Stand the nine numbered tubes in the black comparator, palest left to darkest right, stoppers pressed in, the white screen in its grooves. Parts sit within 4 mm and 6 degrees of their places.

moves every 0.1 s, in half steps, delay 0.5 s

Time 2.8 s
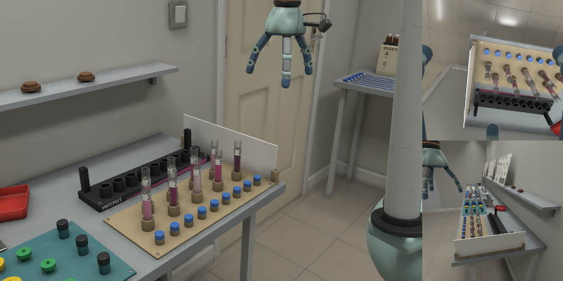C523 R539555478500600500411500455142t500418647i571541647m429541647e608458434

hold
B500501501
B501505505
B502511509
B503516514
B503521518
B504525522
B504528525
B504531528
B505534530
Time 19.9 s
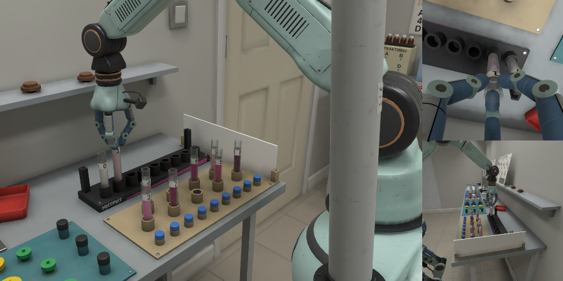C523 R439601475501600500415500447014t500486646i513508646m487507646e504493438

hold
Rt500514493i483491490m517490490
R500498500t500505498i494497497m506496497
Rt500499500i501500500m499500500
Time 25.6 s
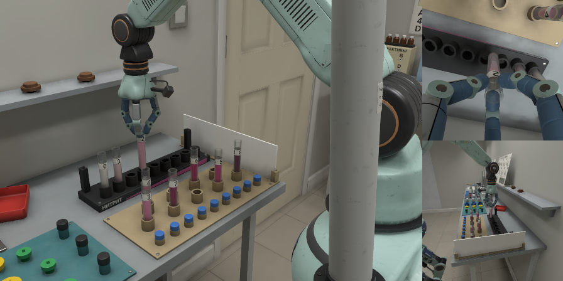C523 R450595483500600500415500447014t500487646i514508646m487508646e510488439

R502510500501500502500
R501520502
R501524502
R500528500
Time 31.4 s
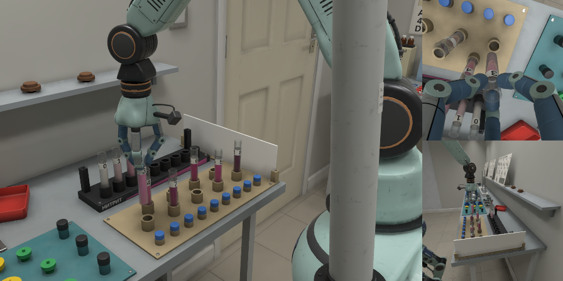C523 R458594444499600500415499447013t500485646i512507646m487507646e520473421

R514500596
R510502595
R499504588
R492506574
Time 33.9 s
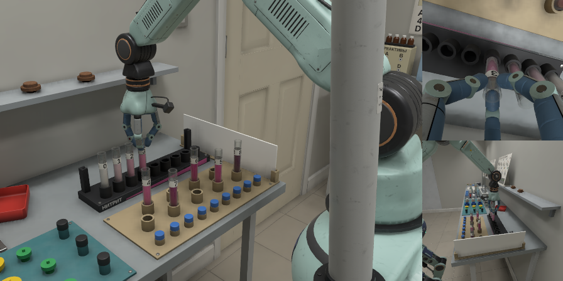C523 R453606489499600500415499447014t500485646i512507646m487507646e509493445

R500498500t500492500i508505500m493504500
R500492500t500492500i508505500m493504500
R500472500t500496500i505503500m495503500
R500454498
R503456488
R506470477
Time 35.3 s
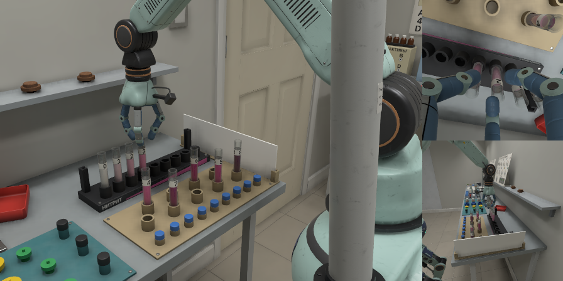C523 R456598475498600500415499447034t500475646i521512647m478512647e515482436

R505502481
hold
hold
hold
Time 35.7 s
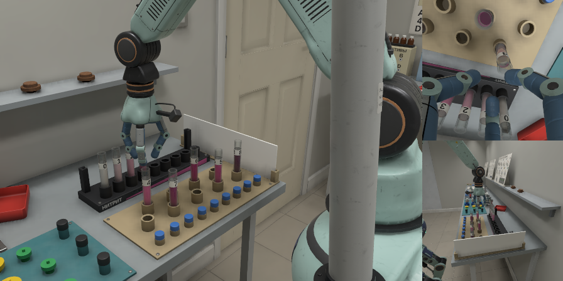C523 R460602457499600500415499447034t500475646i521512647m478512647e516478429

R500524502t500504500i495497500m504498500
R500546502
R500542502t500504501i495497500m504498500
R500526500t500504501i495497500m504498500
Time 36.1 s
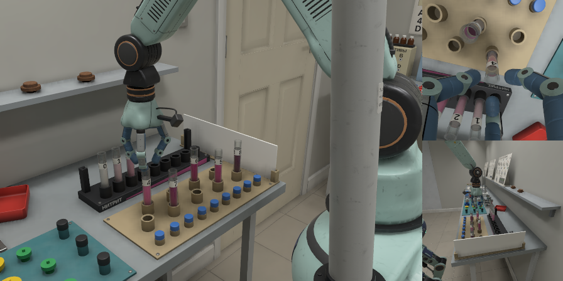C523 R461602454499600500415499447034t500475646i521512647m478512647e517477428

Rt500505500i495497500m504498500
R500504500t500506500i495497500m504497500
R500500500t500506500i495497500m505497500
R500498500t500503498i495497497m504498498
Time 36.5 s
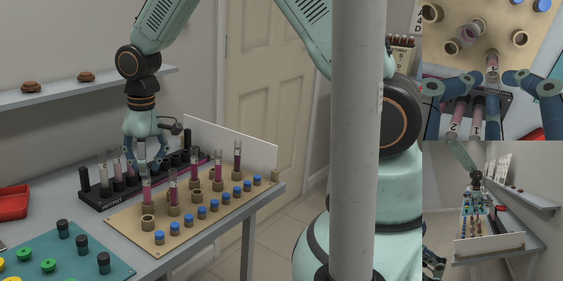C523 R461609455500600499415499447025t500479646i517510647m482511647e513480430

R500488500t500510494i486492491m513492492
R500476500t500517490i478487484m522487485
R500460500t500519489i476486483m524487484
R500450500i477487484
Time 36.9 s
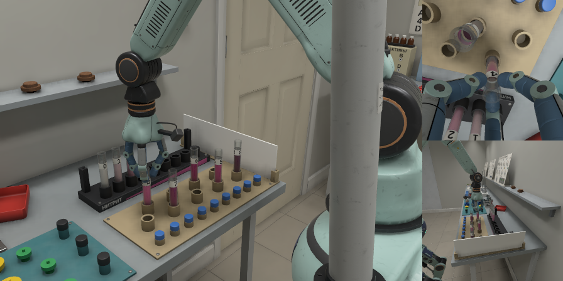C523 R461610455500600499415499447017t500484648i513508648m485509647e512481430

R500446508t500518490m523487485
R502450519
R503466540
R504482561
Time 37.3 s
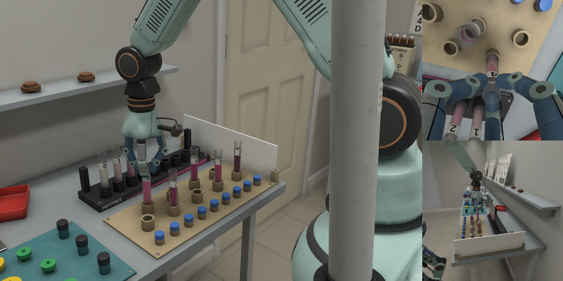C523 R461605455499600499415499447014t500485646i511507646m486508646e515478428

R505494580
R505500590
R504500592
R504500594
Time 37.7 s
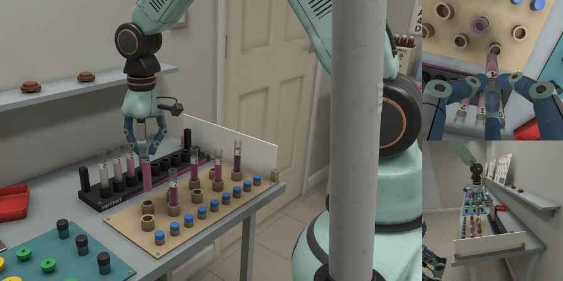C523 R461595459499600500415499447013t500486646i511507646m486508646e520475428

R497502590
R487506579
R486506558
R489504534
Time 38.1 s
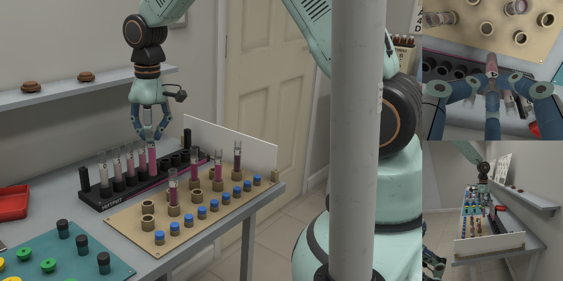C523 R462594478500600499415499447013t500486646i511507646m486508646e519479436

R494500515
hold
R500500500502500500500
hold
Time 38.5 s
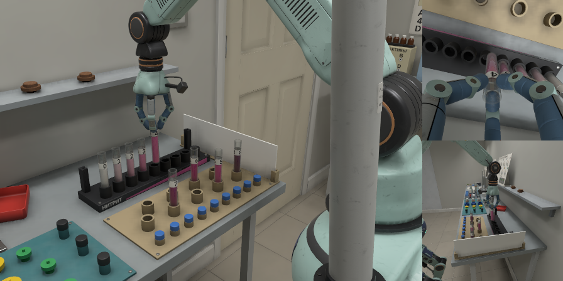C523 R461595495500600499415499447013t500486646i511507646m486508646e516487445

hold
R498510500500500502500
R499520498499500504500
R500526498
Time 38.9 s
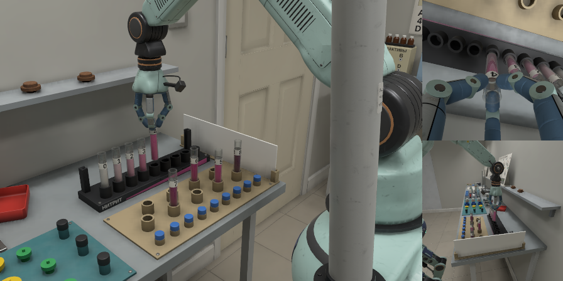C523 R460595497500600500415499447013t500486646i511507646m486508646e515488446

R500526500
R500532500
R500536500
R500528500
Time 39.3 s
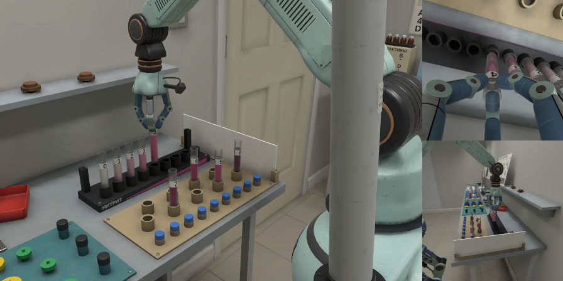C523 R460598496498600500415498447013t500486646i511507646m486508646e515488446

R500518500
R500508500
R500502500
hold
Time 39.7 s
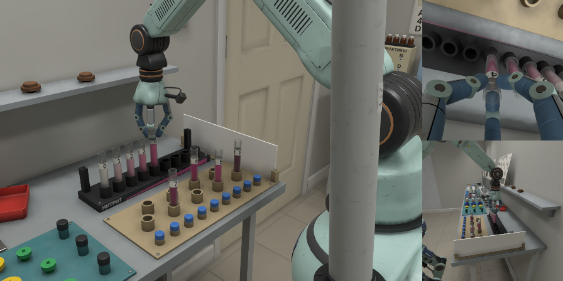C523 R460604496498600499415498447013t500486646i511507646m486508646e513491448

hold
Rt500509496i488492493m513493493
R500500500t500501500i499500500m501500500
Rt500498500i502501500m498501500
R500500500t500496500i503502500m497502500
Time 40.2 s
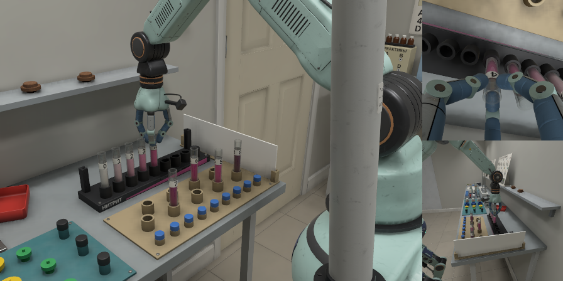C523 R460607496498600500415498447013t500486646i511507646m486508646e513492448

R500498500t500491500i509505500m493504500
R500492500t500491500i509505500m493504500
R500470500t500495500i506503500m496502500
R502450500
R509452496
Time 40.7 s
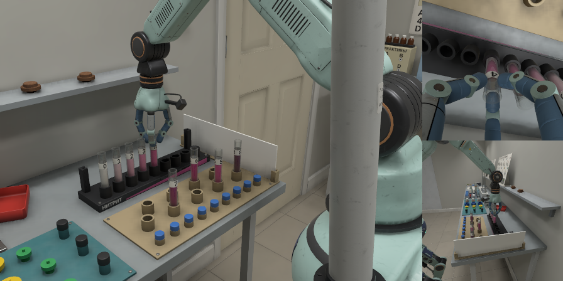C523 R460607496498600500415498447019t500483646i514508647m484510646e513492448

R522468493
R545488486
R567504479500500498500
R582512475
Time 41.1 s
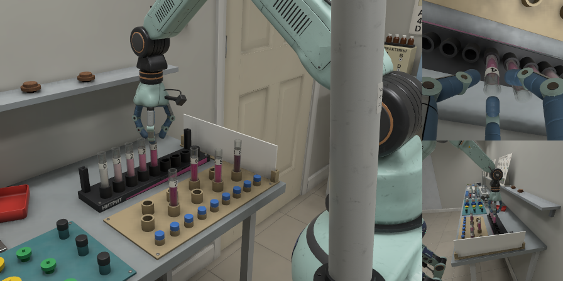C523 R460601496498600500415498447034t500475646i521513647m478513646e515489447

R591514473
R593512473499500498500
R593512471
R591512473
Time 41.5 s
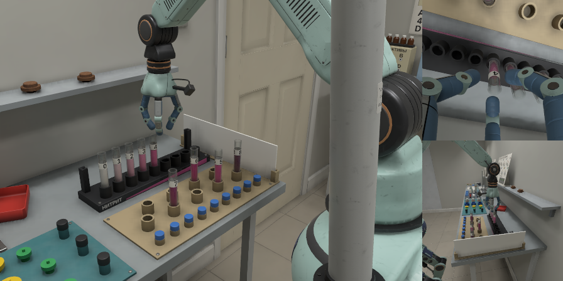C523 R469597493498600500415498447034t500475646i522512647m478513646e521482443

R584512475
R562510482
R538506489
R518502494
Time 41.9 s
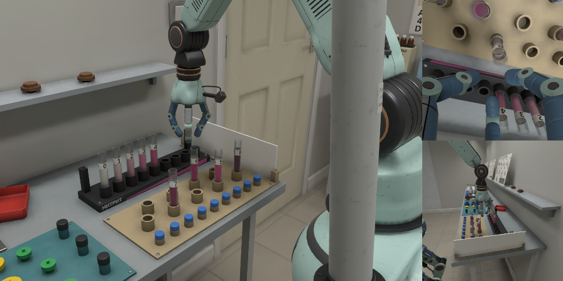C523 R490600487499600500415499447034t500475646i522512647m478513646e530475440

hold
R498500500500500498500
hold
hold
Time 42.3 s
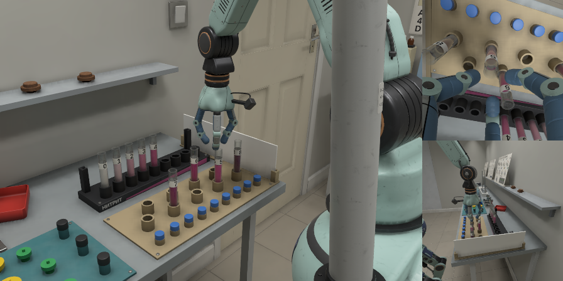C523 R504602483499600500415499447034t500475646i522512647m478513646e536471437

R502524500t500505500i496497500m504498500
R502544500
R500540502t500505500i495497500m504498500
R500526502t500505500i495498500m504497500
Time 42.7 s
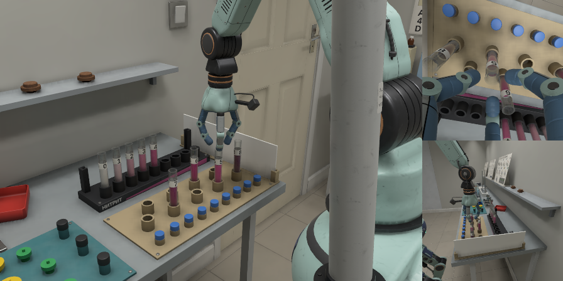C523 R504602483500600500415500447034t500475646i522512647m478513646e536471437

R500512500t500505500i495498500m504497500
Rt500505500i495497500m504497500
Rt500505500i495497500m505498500
R500498500t500501499i498499499m502499499
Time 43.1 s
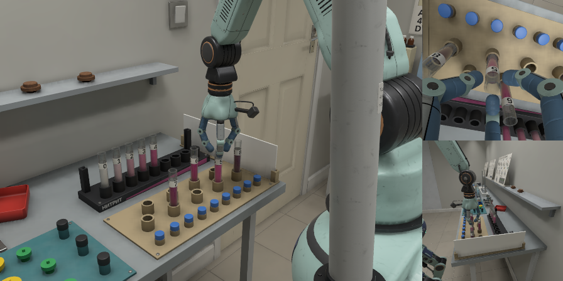C523 R504609483500600500415500447026t500480646i518510647m482511647e533474441

R500488500t500507496i489494493m510494494
R500474500t500514492i481488487m519489488
R500460500t500519489i476486483m523487484
R500450500
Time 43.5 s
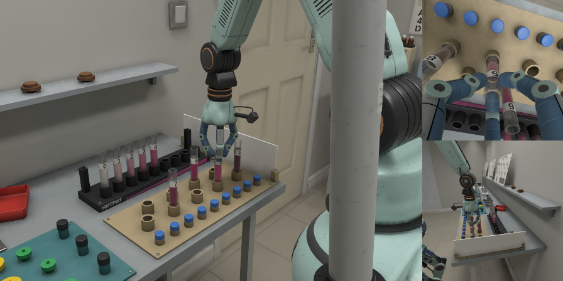C523 R504610483500600500415500447017t500485647i514508648m485508647e532475442

R495446505t500518490
R485452513i478487484
R467468525
R450482537
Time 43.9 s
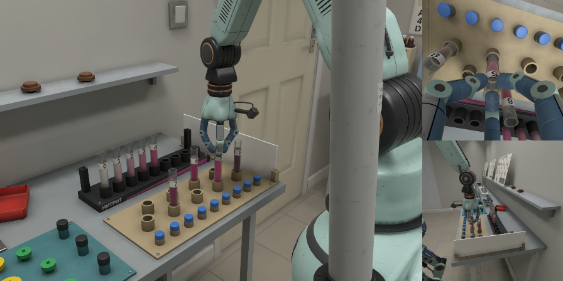C523 R504605483500600500415500447014t500486646i512507646m486507646e534473439

R435494548
R424500551
R419502546
R416502541
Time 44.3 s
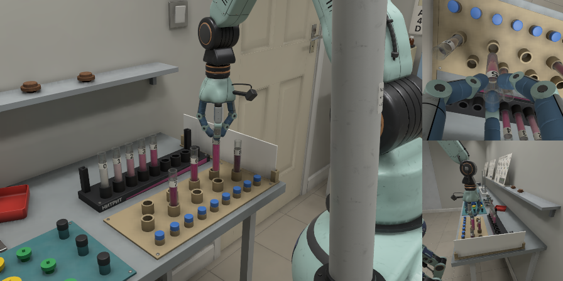C523 R501595486500600500415500447013t500486646i512507646m486507646e536470435

R417504535
R424504531
R443504523
R465502516
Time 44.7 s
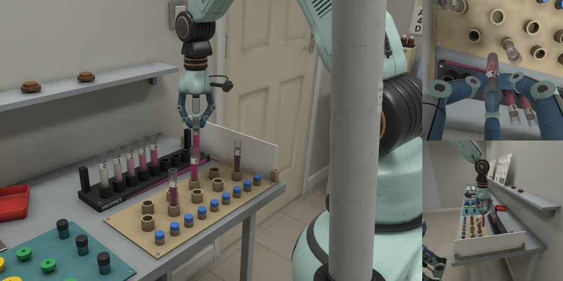C523 R485594496500600499415500447013t500486646i512507646m486507646e528478443

R484500506
hold
hold
hold
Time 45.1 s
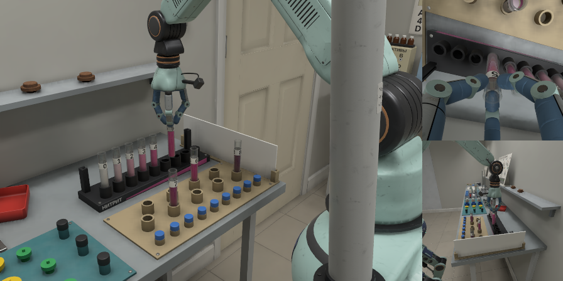C523 R469595503500600499415500447013t500486646i512507646m486507646e519487448

R500510500501500502500i478486485
R500520500501498502500
R500524500
R500526500500498500500
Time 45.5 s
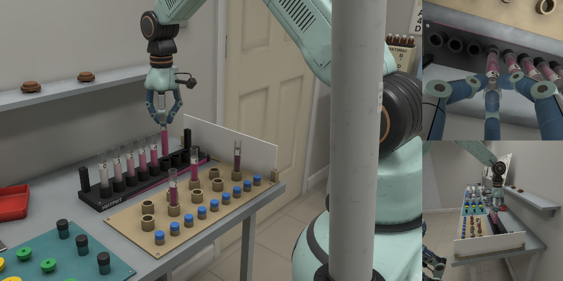C523 R467595504500600500415500447013t500486646i512507646m486507646e518488449

R500532500500498500500
R500536500500498500500
R500528500
R500518500
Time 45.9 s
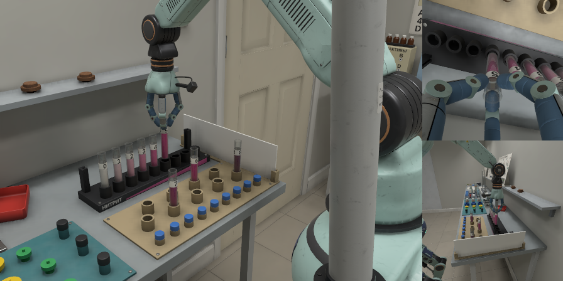C523 R467599504499600500415499447013t500486646i512507646m487507646e518489449

R502510500
hold
R500500500
hold
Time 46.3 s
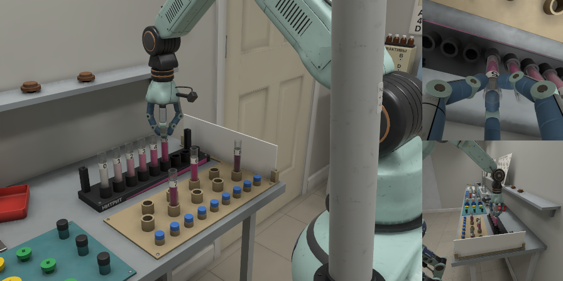C523 R467606504499600500416499445013t500486646i512507646m487507646e516492451

Rt500513493i483489490m517491490
Rt500505498i494496497m506497497
R500498500t500499500i501500500m499500500
Rt500497500i502502500m497501500
Rt500495500i504502500m496502500
R500498500t500491500i508505500m493505500
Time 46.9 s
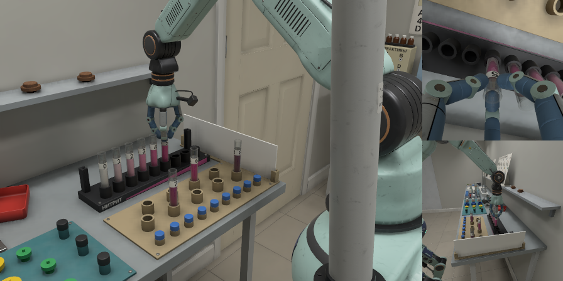C523 R467607504499600500416499445014t500485646i513507646m486508646e516492452

R500490500t500493500i507504500m495504500
R500470500
R502454499
R510456492
R521470480
